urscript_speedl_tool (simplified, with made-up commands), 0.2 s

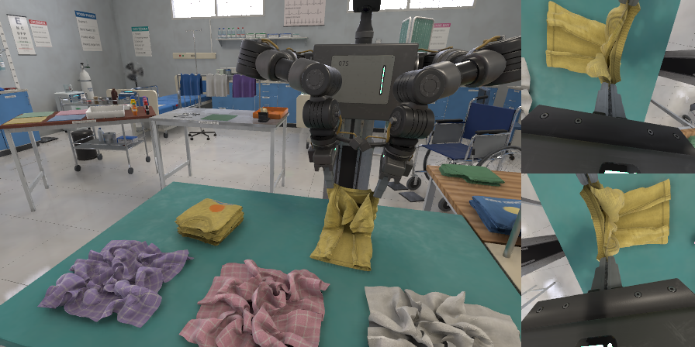R 196 331 754, 22 97 14, -33 21 -92, 2. L 318 340 711, -12 96 24, 36 -19 91, 2. Base. Camera 1277, 0 37 93, 100 0 0

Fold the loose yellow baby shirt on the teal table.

right: speedl(in_tool([0.000, 0.005, -0.001, 0.00, 0.00, 0.00]), a=5)
right: rq_move(255)
left: speedl(in_tool([0.001, -0.003, -0.001, 0.00, 0.00, 0.00]), a=5)
left: rq_move(255)
set_base([0.000, 0.000, 0.00])
